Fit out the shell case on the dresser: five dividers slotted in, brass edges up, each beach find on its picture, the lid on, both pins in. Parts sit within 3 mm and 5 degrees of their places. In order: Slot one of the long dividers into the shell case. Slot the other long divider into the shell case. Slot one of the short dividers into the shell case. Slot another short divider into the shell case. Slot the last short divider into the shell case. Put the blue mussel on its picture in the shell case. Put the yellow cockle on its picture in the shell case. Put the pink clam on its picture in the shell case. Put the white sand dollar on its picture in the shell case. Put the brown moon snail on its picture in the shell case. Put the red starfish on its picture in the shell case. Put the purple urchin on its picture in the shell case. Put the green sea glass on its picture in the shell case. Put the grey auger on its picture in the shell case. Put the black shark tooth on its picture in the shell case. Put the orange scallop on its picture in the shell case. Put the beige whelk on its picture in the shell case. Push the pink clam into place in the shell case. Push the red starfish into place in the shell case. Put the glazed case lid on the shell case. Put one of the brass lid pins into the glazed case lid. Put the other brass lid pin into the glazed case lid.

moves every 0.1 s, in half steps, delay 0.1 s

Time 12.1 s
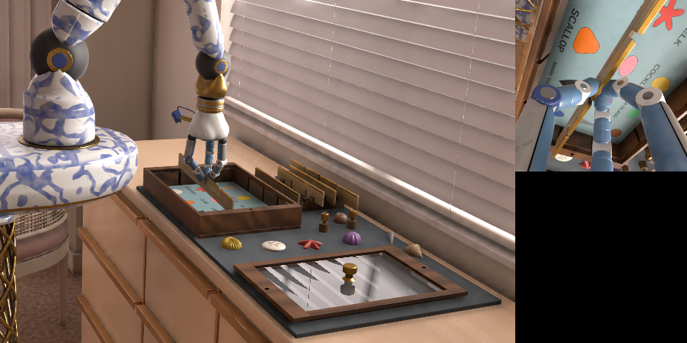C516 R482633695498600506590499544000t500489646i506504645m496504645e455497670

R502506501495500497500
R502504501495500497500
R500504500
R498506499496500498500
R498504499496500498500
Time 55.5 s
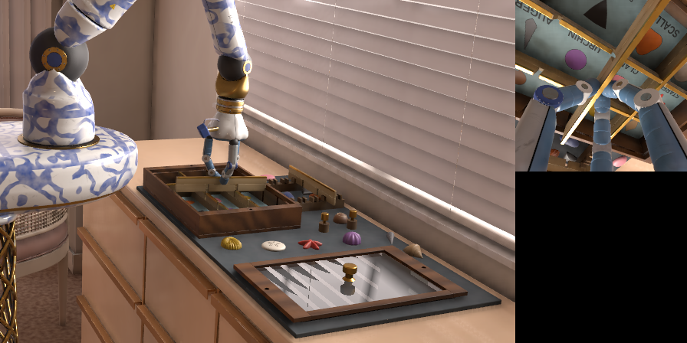C516 R491634696495600497455500589000t500490646i504505646m495505645e465503665

R500504500503500495500
R501506498503500495500
R501506498503500495500
R500504500503500495500
hold
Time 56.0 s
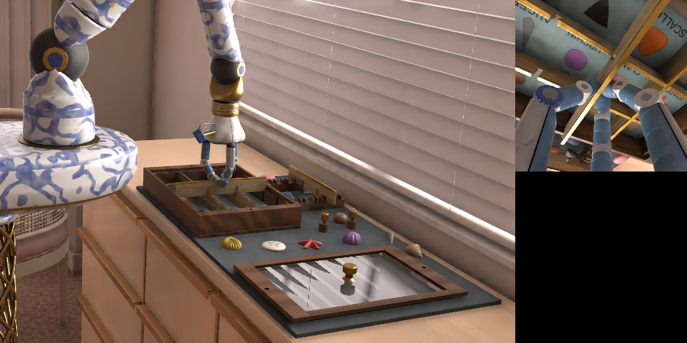C516 R490636696500600500455501589000t500490646i504505646m495505645e464502666

R501500503
hold
hold
R504500502
R504500502502500501500
hold
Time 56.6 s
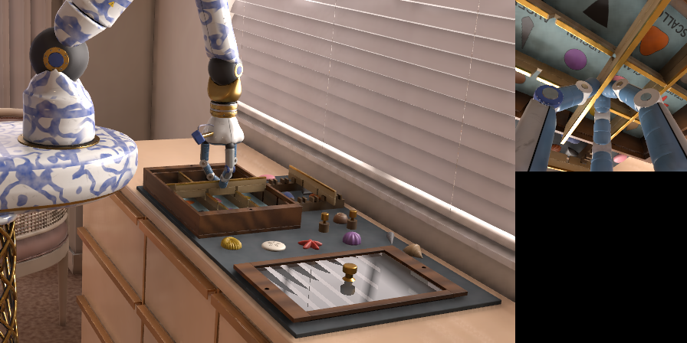C516 R490636696502600500455501589000t500490646i505505646m495505645e463502667

R502502501501500498500
R499502502
R496500500
R498504499498500504500
R500506500497500507500
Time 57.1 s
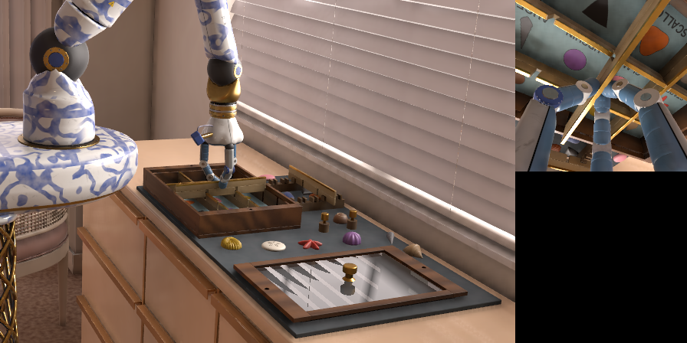C516 R490636696502600501455500589000t500490646i504505646m495505645e463502667

R504506502
R505502503
R504504502502500496500
R502506501503500493500
R498504499
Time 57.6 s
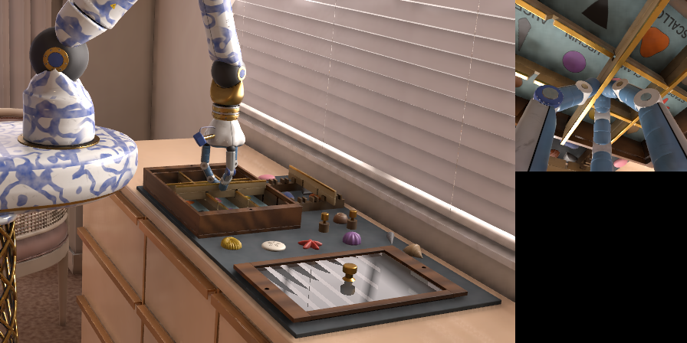C516 R490638696500600500455500589000t500490646i505505646m495505645e465504667

R496500498
R496502498
hold
R498502499499500502500
hold
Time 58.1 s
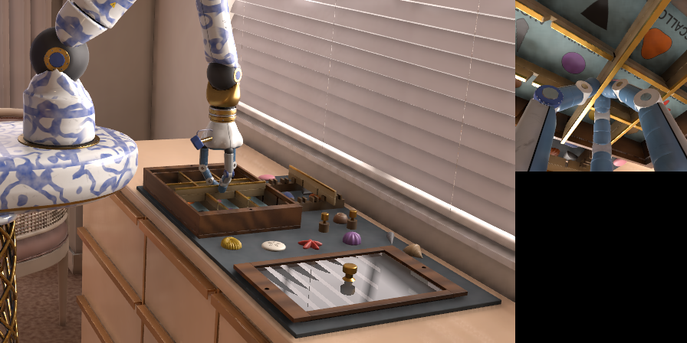C516 R490639696502600501455500589000t500490646i504505646m494505645e465503668

hold
hold
R502500501
R504500502
R504500502501500498500
R502502501
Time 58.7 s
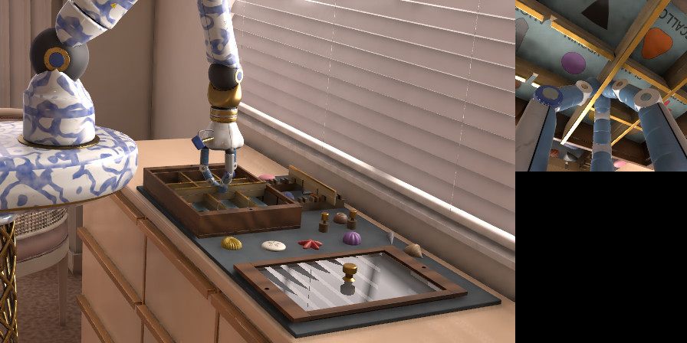C516 R490639696501600500455500589000t500490646i504505646m495505645e465504668

R498502499501500498500
R495502497
R496504498498500504500
R498506499497500507500
R502504501
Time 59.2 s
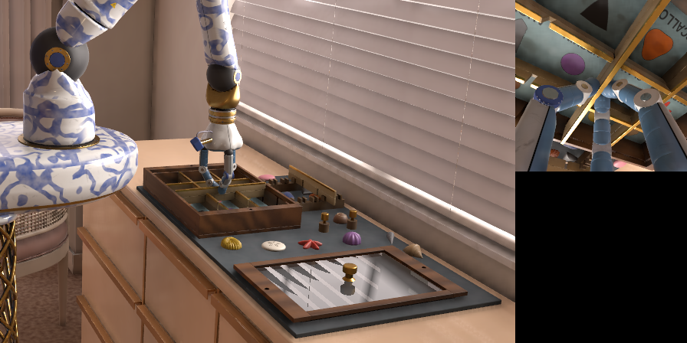C516 R490640696501600500455500589000t500490646i504505646m494505645e466504668

R504502502
R504504502502500496500
R500508500503500493500
R496504498
R496500498
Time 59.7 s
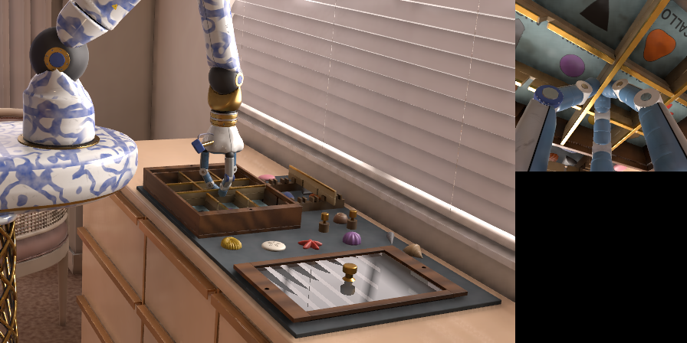C516 R490641696502600501455500589000t500490646i504505646m495505645e466505669

R496500498
R496502498
hold
R496500498499500502500t500522486i476484479m524485480
Rt500508496i491494494m509494494
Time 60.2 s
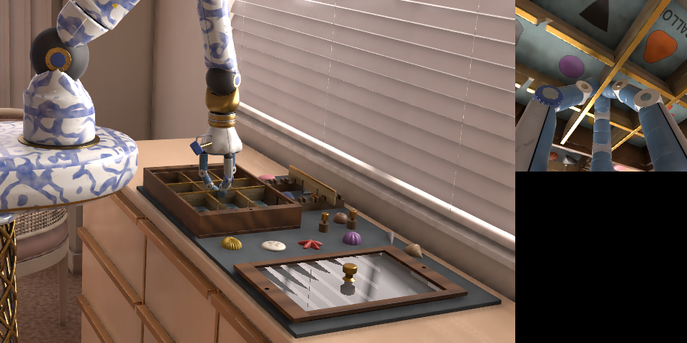C516 R490641696502600501455500589000t500490646i504505646m494505645e466505670

Rt500499500i501500500m499500500
Rt500499500i501500500m499500500
Rt500499500i502501500m499501500
Rt500499499m499501499
Rt500495499i506503499m496502499
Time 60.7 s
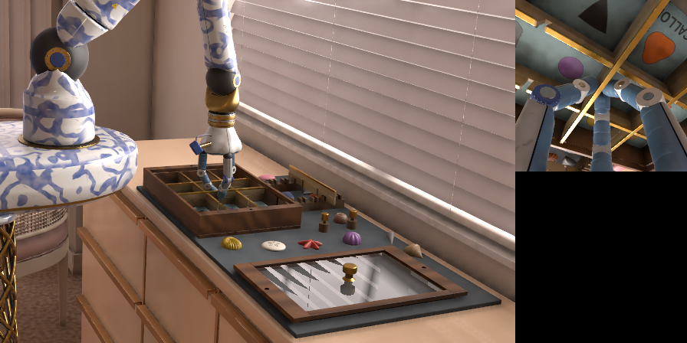C516 R489641696502600501455500589006t500487647i507506646m492506646e466505670

Rt500492499i511504499m493503500
Rt500493500i510504500
Rt500498500i506502501m495502501
Ri502500501
Rm498500501
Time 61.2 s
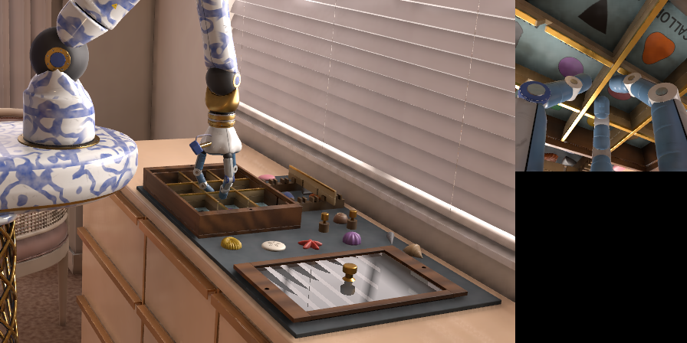C516 R489641696502600501455500589021t500481646i516510646m485510646e466505670

hold
Ri502500501
hold
R500496500
R500478500
R504458502499502502500
R524448511498516504500i499500500
R546452524498536504500i499500500
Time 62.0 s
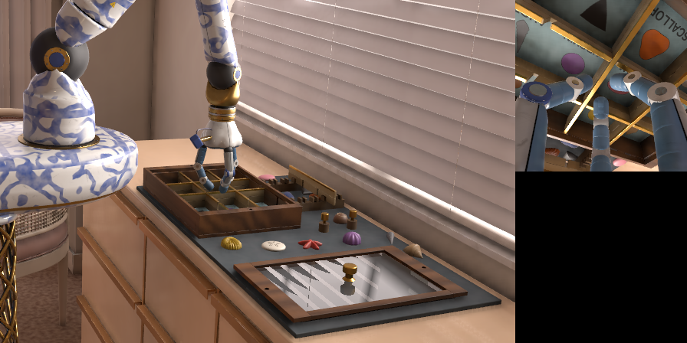C516 R490637696501600500456500590022t500481646i517510647m483509647e464502667

R575472542499562502500
R598492555500580500500
R609500560500588500500
R611500561501592498500e542556546
R609500560501592498500
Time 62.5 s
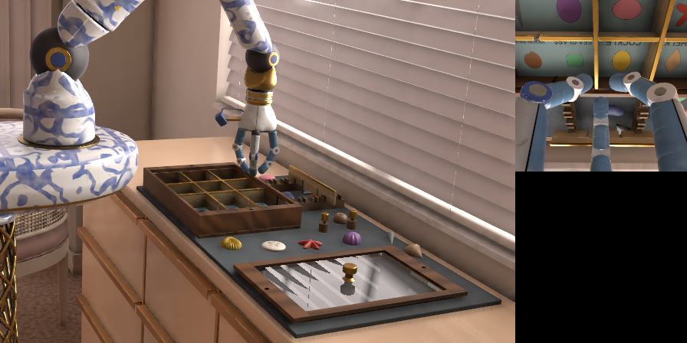C516 R511630708499600499514501599022t500481646i516510647m483509647e469508673

R609502560499590497500
R600502556500584496500
R586502547500572496500
R565500535500552496500
R542502524500534496500
